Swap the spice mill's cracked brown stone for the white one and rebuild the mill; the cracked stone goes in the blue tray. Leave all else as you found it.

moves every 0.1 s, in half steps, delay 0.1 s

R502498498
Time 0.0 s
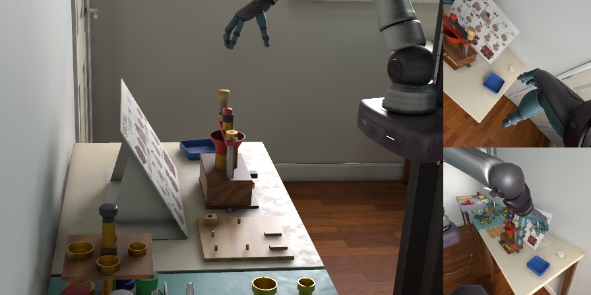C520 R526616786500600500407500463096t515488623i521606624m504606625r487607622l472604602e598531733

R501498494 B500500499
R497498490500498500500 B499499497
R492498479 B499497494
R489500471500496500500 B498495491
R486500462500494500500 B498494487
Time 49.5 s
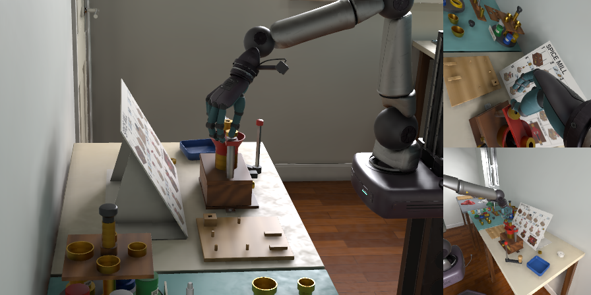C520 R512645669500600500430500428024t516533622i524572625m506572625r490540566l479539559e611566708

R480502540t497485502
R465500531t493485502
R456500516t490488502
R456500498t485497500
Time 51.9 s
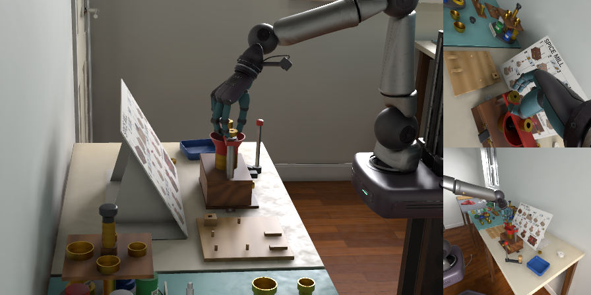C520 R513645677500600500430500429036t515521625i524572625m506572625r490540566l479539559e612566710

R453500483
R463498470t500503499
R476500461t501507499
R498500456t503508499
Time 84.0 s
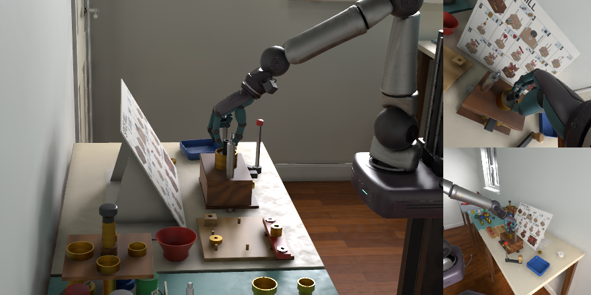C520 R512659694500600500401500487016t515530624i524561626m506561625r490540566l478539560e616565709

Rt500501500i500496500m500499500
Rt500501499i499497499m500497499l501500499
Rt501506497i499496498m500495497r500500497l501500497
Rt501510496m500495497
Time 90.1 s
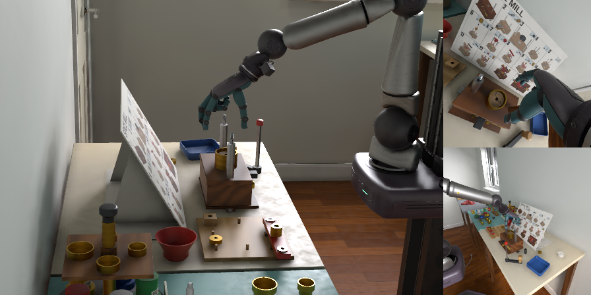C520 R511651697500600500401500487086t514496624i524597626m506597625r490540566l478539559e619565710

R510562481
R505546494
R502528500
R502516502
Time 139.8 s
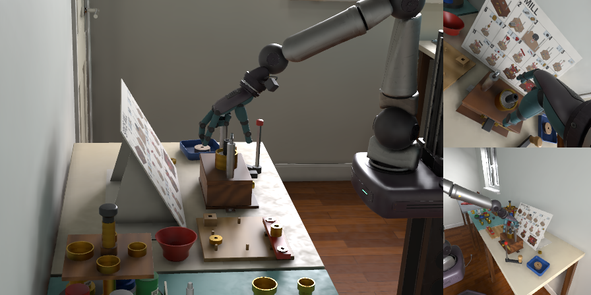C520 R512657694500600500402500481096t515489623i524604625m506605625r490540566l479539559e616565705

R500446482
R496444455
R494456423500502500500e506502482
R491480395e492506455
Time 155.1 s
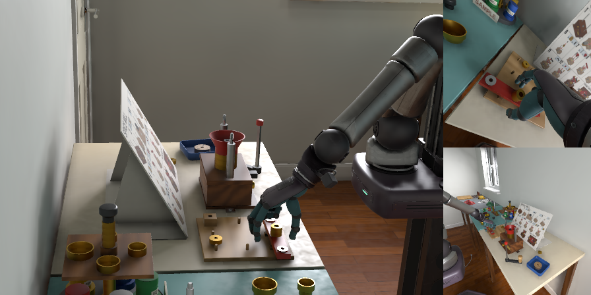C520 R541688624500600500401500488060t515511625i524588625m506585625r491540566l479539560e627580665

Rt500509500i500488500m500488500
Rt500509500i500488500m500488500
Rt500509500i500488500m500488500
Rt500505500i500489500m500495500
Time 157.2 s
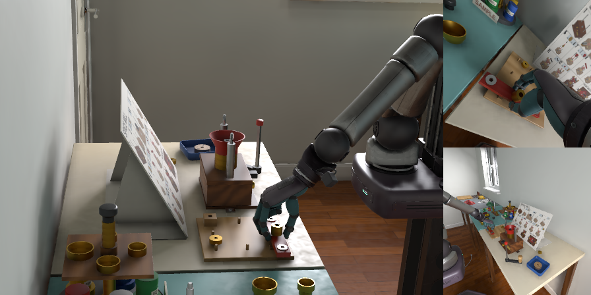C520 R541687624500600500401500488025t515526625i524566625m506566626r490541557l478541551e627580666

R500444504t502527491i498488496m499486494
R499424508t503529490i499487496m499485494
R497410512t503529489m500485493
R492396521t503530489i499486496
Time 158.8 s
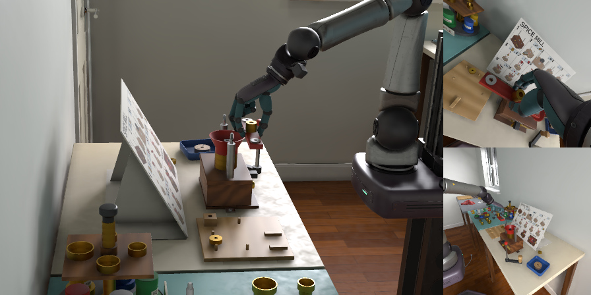C520 R524639665500600500401500488024t515526624i524566625m506566626r490543556l478542551e624565716

R456480612t502527491i498488496m500486494e499502532
R462484601t502530489i498486496m500484493e498502520
R465488589t502531488i498486495e497500506
R470494575502498500500e499500494
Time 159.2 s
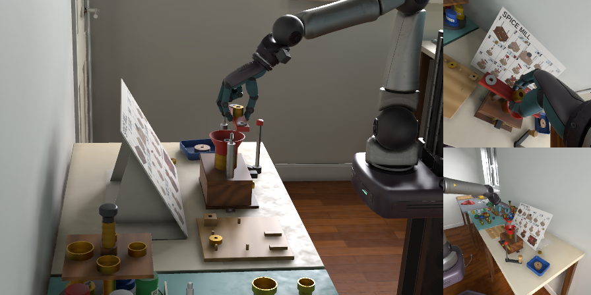C520 R517636683500600499401500488024t515527624i524566625m507566626r490543556l478542551e624565722

R477500564t503530489i498486496m498484493e498498480
R483508549i498487496
R489512533t503528490
R494516518t502527491i499488496m499486494
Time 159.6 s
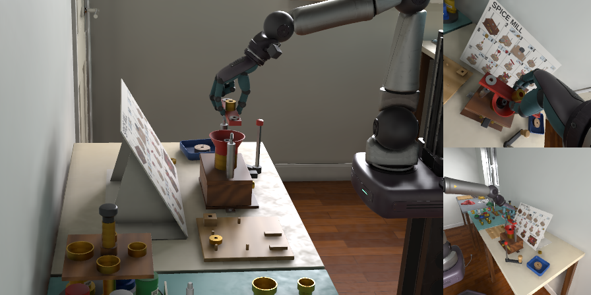C520 R513637693500600500401500487024t515527624i523566625m506566626r490543556l478542551e624565719

R497518508t502525491m500486494
R500518504t502525492i499489497
R500514504t502524492m500487494
hold
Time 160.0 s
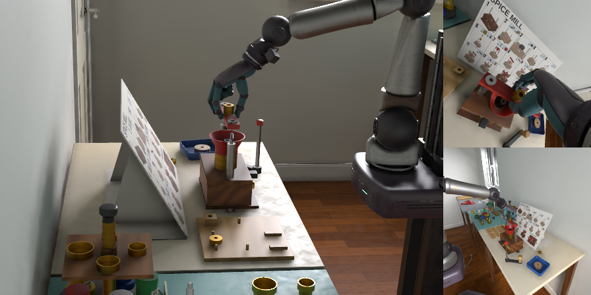C520 R512641694500600500401500487024t515527624i523566625m507566626r490543556l478542551e624565708

hold
hold
Rt502526491m499486494
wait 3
R502502500498500502500
R502506500496500504500
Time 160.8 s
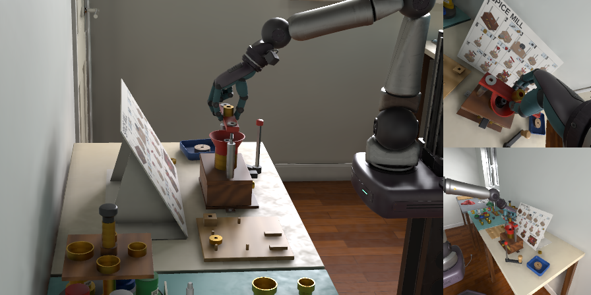C520 R512641694500600500401500487024t515527624i523566625m506566626r490543556l478542551e623565708

R502510502495500506500
R502512502
R502512502
R502512500
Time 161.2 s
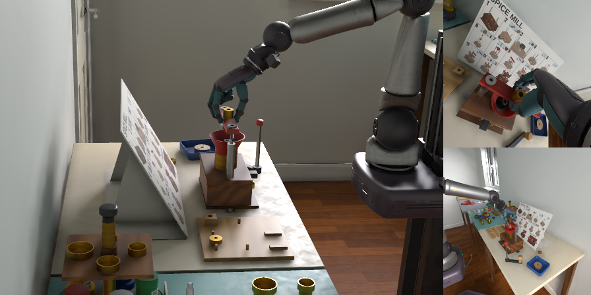C520 R512643694498600498401497487024t515527624i523566625m506566626r490543556l478542551e624565710

R502512502
R502512502
R502508502
R500504502
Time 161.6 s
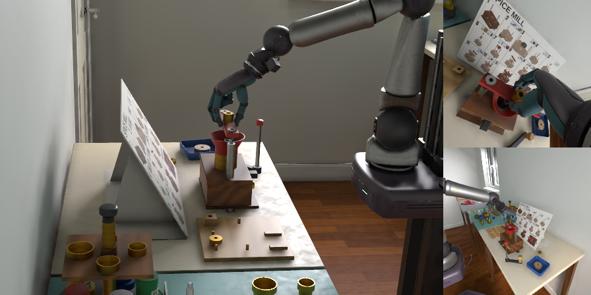C520 R512645694498600498401497487024t515527624i523566625m506566626r490543556l478542551e623565708

R500500502
hold
R502498500
hold
hold
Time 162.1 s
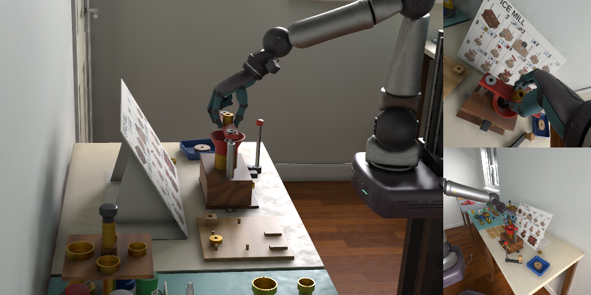C520 R512646694498600498401497487024t515527624i523566625m506566626r490543556l478542551e623565707

hold
R502498502498498500500
R500500502
R500504502
R500508502
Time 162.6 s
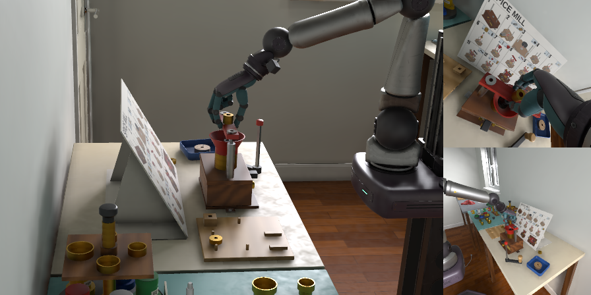C520 R512646694498600498401497486024t515527624i523566625m506566626r490543556l478542551e623565707

R502510502
R502512502
R502514502
R502516502i499488496m499485494
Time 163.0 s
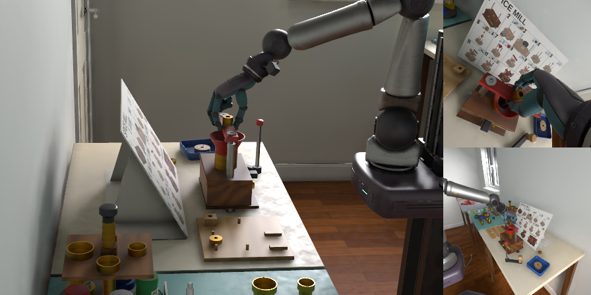C520 R511648694497600497401497486024t515527624i523566625m506566625r490543556l478542551e622565705

R502518502t502528491i499487496
Rt502531489i499486496m499484494
R504516502t503534486i498486495m499483493
hold
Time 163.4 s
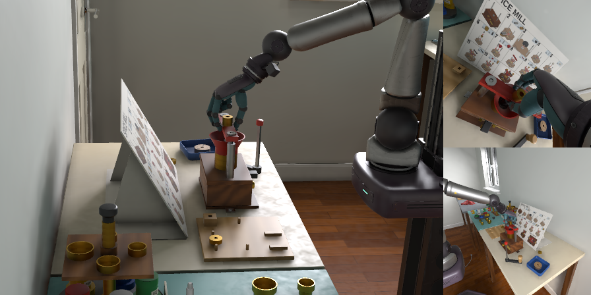C520 R511648694497600497401497486024t515526624i524565625m506565625r490543556l478542551e621565704

Rt503534487m500484493
Rt503536486i498485495m500483493
Rt504539484i498484495m500482492
Rt504538485
Rt504536485i498485495m499483493
Rt503535486m499484493
R504510502t503533488i499487496m499485494
R504504502
R504498502
R504490502t502532488
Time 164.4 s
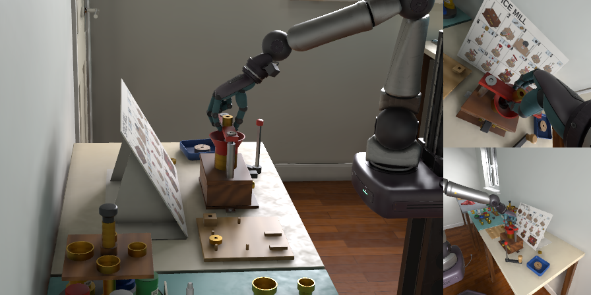C520 R511648694497600497401497486024t515526624i524565625m506565625r490543556l478542551e621565704

R504484502t502530489i498488496m500485494
R504476502t502529490m500486494
R502480502t502528491i498489497m499486495
R502490502500498500500t502527492m499487495
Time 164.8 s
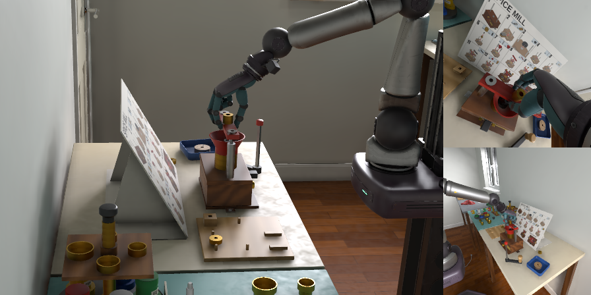C520 R512646694498600497401497486024t515526624i524565625m506565625r490543556l478542551e623565708

Rt502526492
R502500500t502524492i499490497
R502500500t502523492m499488495
Rt501522493i499491497
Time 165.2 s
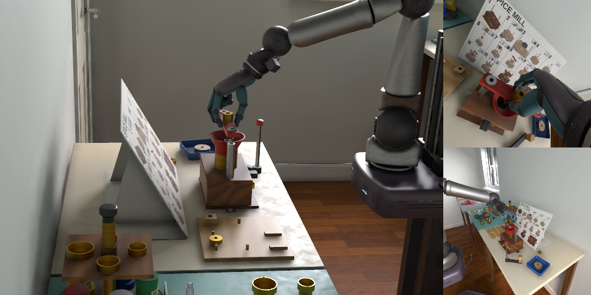C520 R512646694498600498401498485024t515526624i524566625m506566626r490543556l478542551e623565708

Rt501523493i498490497
Rt502526492i498489497m500487495
R502498502t502528490i498488496m500486494
Rt502529490m500485494
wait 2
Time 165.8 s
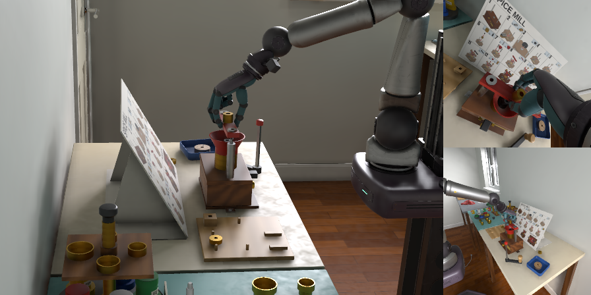C520 R512646694498600498401498485024t515526624i524566625m507565626r490543556l478542551e623565707

R502502502
R502504502
R502508502
R500508502
R500512502
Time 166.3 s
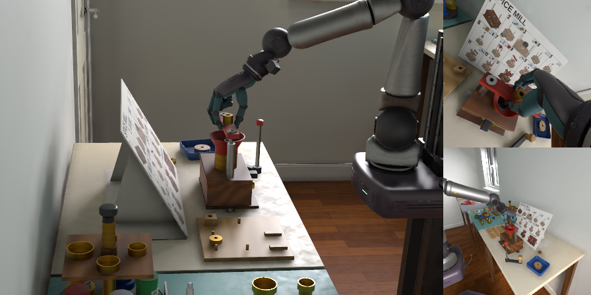C520 R512647694498600498401498485024t515526624i524566625m507565626r490543556l478542551e622565707

R502514502
R502514502t502528491i499488497m498486494
R502512502
R502508502
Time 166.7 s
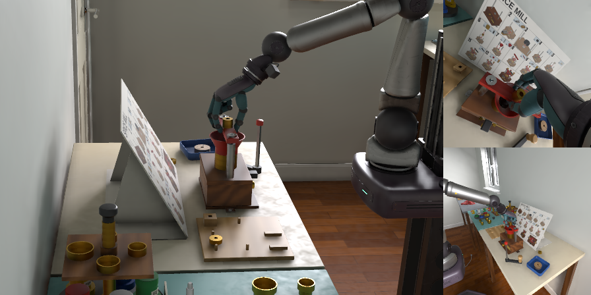C520 R512650694498600498401498485024t515526625i524566625m506565626r490543556l478542551e621565705

R502504500t502526492i498489497m500487495
Rt502524492i498490497m500488495
Rt502522493i499491497
Rt502521494m500489496
hold
Rt502523492m500488495
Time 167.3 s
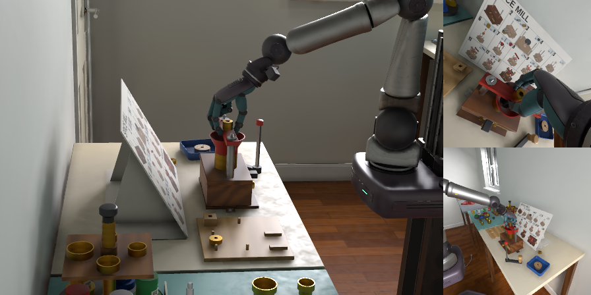C520 R512651694498600498401498485025t515526625i524566625m506565626r490543556l478542551e621565704

R502498502
hold
Rt502527491i498489497m499486495
Rt501514497i499494499m499493498
Rt500500501i501500500m500499500
R500496502t500498500i500502500m500502500
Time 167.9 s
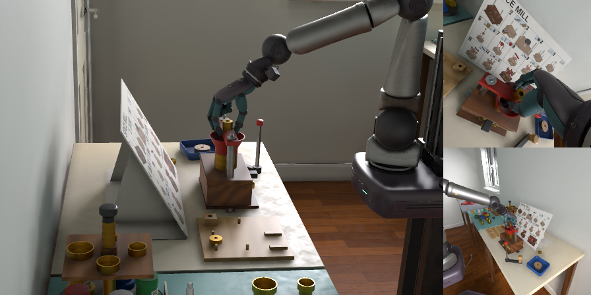C520 R512651694498600498401498485025t515526624i524566625m506566626r490543556l478542551e621565704

R502492502t500496500i500504500m500504500
R502484502t500491499i500511500m500512499r500499502l500499501
R502474502t500484499i500515500m500517499r500497503l501497503
R502462502t500489500m500513500r500499505l500499504e514498522
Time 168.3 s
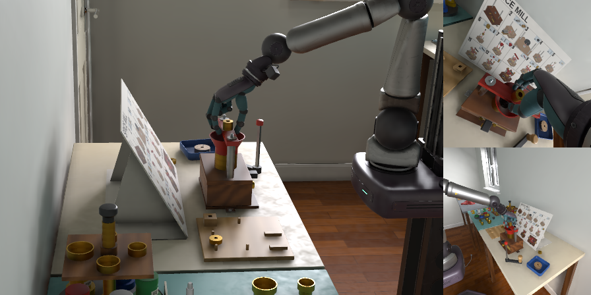C520 R512650694498600498401497485035t515521625i524571625m506571626r490543556l478542551e621565704

R502454500t500494500i499506500r500499503l500499503
R501450494i499502500m500501500r500501505l501499506
R500450480500502500500r500499505
R498460456t500501500r500499505e503500508
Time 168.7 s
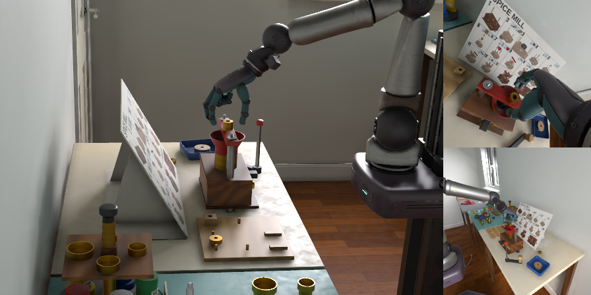C520 R512643694498600498401497485059t515510625i524583625m506583626r490541561l478539556e623565709

R496476423r500500502e498504458
R495498395r500500501
R493518375502500498500
R493530367
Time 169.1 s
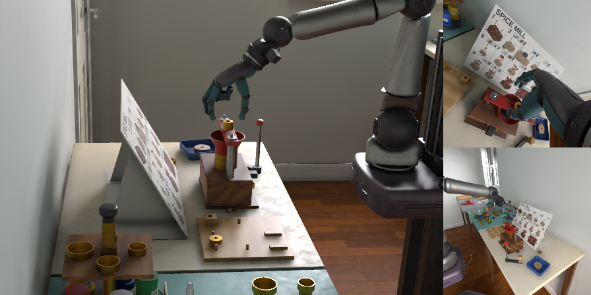C520 R511638681498600498401497486058t515510625i524583625m506583625r490540566l479539559e623566700

R493538367
R493544369
R493548369500502500500
R493554373
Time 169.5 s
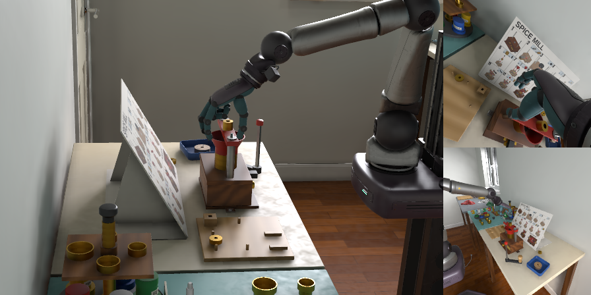C520 R509644661499600499401499486058t515510625i524583625m506583625r490540566l479539559e621569686

R493560375500502498500e480552397
R494568381e480556403
R493576387e479562407
R496588397500500500500
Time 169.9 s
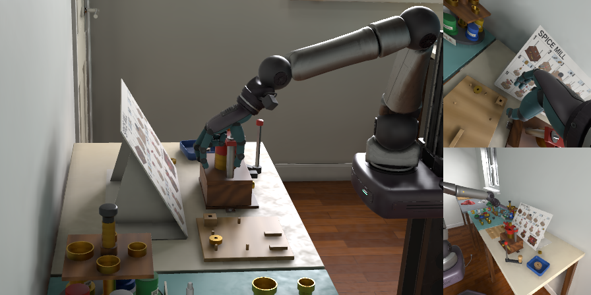C520 R508654640500600500401500487058t515510625i524583625m506583625r490540566l479539559e617578669

R495600411
R497608431
R498608456
R500590478
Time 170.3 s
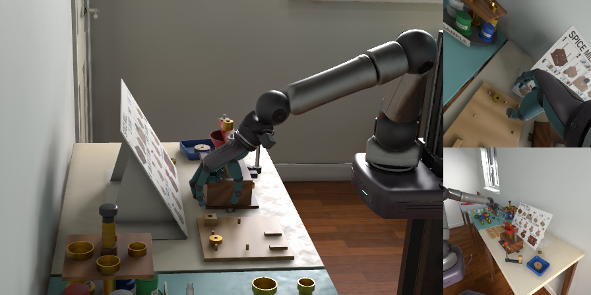C520 R507670623500600500401500487058t515510625i524583625m506583625r490540566l479539559e613588656

R503564492
R502536500
R502518502
R502508502
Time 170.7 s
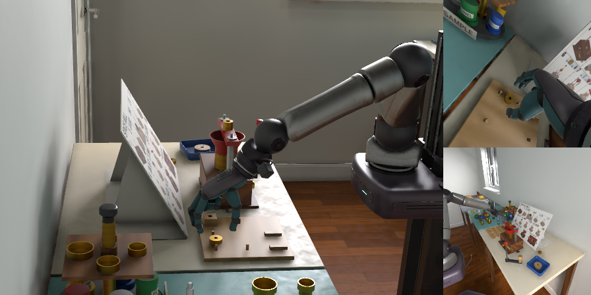C520 R507683620500600500401500487058t515510625i524583625m506583625r490540566l479539559e610593651

R502504502
hold
hold
hold
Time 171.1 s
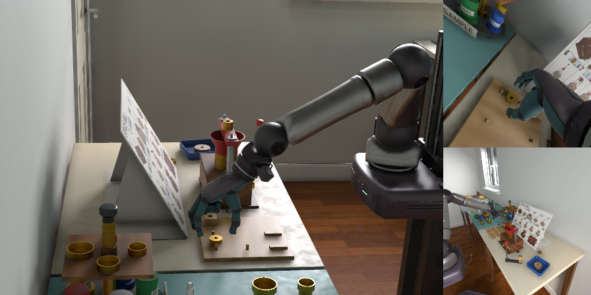C520 R507684620500600500401500487058t515510625i524583625m506583625r490540566l479539559e610594651

hold
R502512502t500512500i500488500m500488500
R504526502
R504530502t500511500i500488500m500488500
R504522500t500510500m500493500
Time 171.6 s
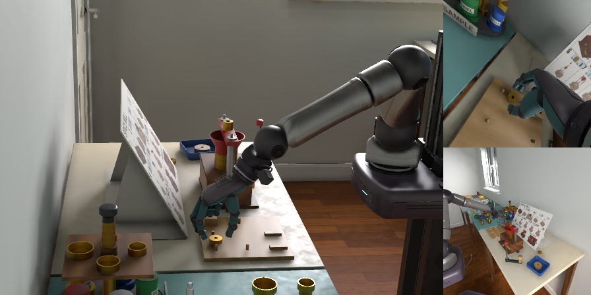C520 R507687620500600500401500487037t515520625i524573626m506573625r490540566l479539559e610594650

R502510500500500500500t500505500i500495500m500495500
Rt500504500i500495500m500495500
Rt500505498i500497499m500497499
Rt502524492i499489496m499489495r500500498l500501498
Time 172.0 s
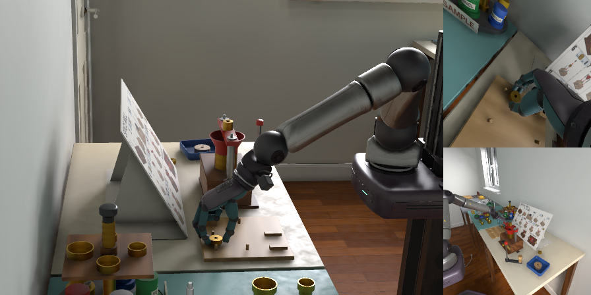C520 R507689620500600500401500487025t515526625i524566626m506566626r490540566l479539559e609596650

Rt504535485i498484494m499484492r500500497l501500497
Rt504532487l501500497
Rt504532486i497483494r500500497l501500497
Rm500485494r500500497
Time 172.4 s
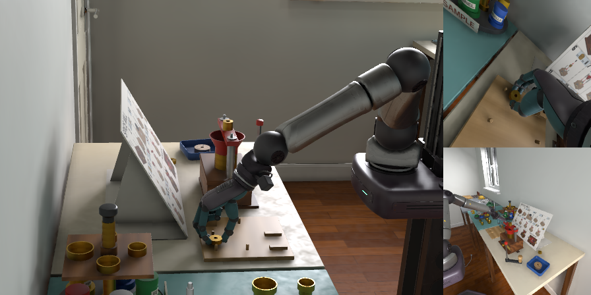C520 R507689620500600500401500487020t515530624i524566625m506565624r490540563l479539557e609596650

R502496502t505536483i497480493m500482493l500500498
R502494502m499482492r500500497l500500498
R502488502l500500498
R502480502t504535483r500501497l500501498
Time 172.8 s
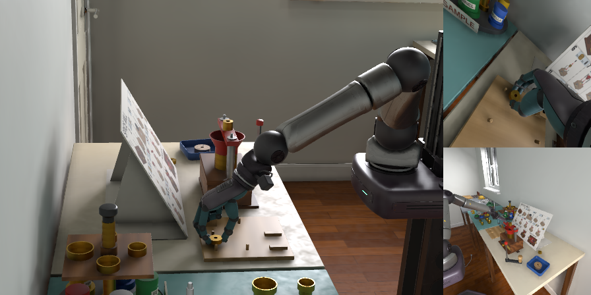C520 R507689620500600500401500487020t515530623i523566625m505564625r490540560l479539554e609596650

R501466510500498500500t504534484i498481493m501484492
R504450522500494500500t503533485m501485493l500501499
R506432543500486500500r499501499l500501499
R509418565500478500500
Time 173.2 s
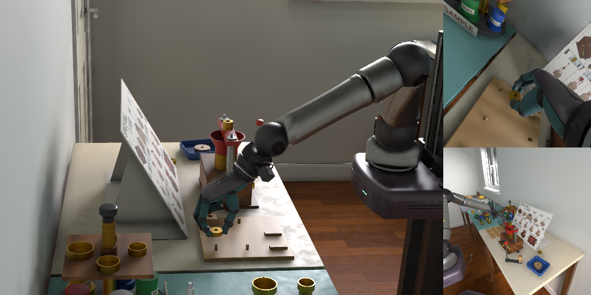C520 R507682623500600500401500484020t515530623i525566625m506565625r490541557l479541552e610590654

R512408584500472500500e501412609
R514402598500468500500t503531486i497482494r500501499l500501499e501412625
R516402602500466500500t503531487m500485493e505420633
R515404606500466500500t503530487i497483494r500501499e508432638
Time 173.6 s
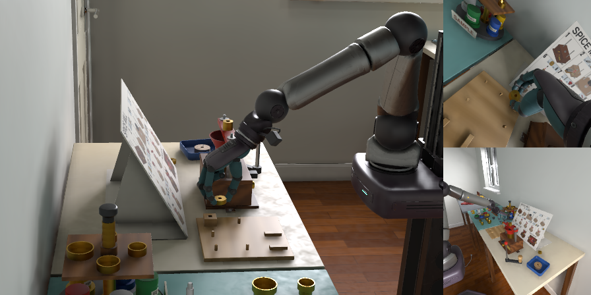C520 R509668635500600500405500470020t515530623i525566625m506565625r490542556l478542551e610579668

R515406606500464500500m499486494e513444632
R515406608500464500500t503529488
R517408608500464498500
R517408610500464498500
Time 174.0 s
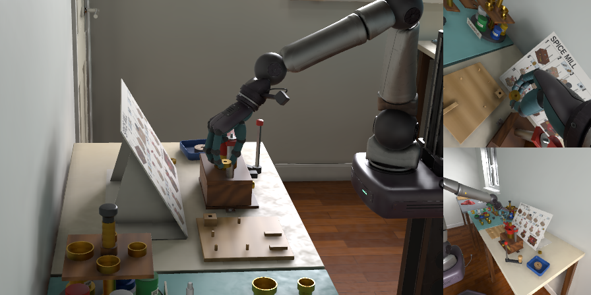C520 R511653653500600500413500451020t515530623i524566625m505565625r490543556l478542551e612569691

R515416606500464500500
R514426598500466500500
R512446582500472500500
R510470563500478500500
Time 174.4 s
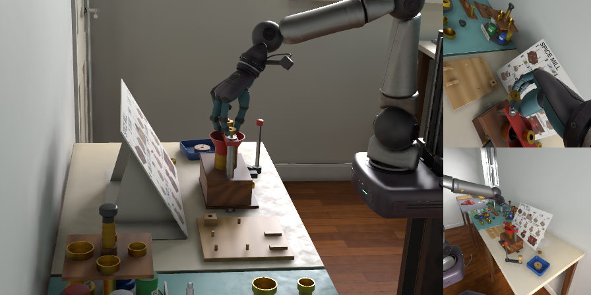C520 R514639670500600500424500434020t515530623i524566625m505565625r490543556l478542551e616565705

R506494541500486500500
R504512522
R503522510
R502520504
